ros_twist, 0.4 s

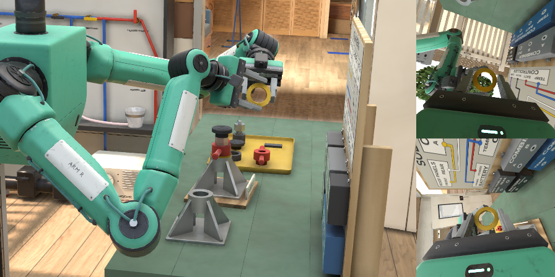R 608 -39 1209, 73 58 -37, -14 -41 -90, 57. L 608 -12 1200, 1 -90 -43, 100 4 -6, 57. Camera 615 -1631 1559, -7 96 -28, 100 9 3

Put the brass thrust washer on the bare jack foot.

right_twist: {linear: {x: -0.001, y: 0.000, z: 0.000}, angular: {x: 0.00, y: 0.00, z: 0.00}}
right_gripper: {position: 0.045}
left_twist: {linear: {x: 0.000, y: 0.000, z: 0.000}, angular: {x: 0.00, y: 0.00, z: 0.02}}
left_gripper: {position: 0.078}
